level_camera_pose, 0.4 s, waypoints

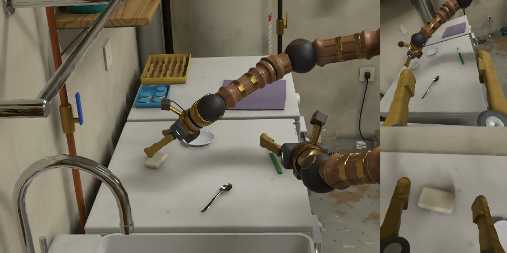R -134 782 1544, -73 61 31, 39 0 92, 100. L 180 610 1181, -11 17 98, 99 10 10, 100. Camera 849, -3 43 90, 100 6 0
R467695636427561531539500592100 L545653545489517598599510510100

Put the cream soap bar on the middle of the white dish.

R463706637428562531539500592100 L545653545488517598599510510100
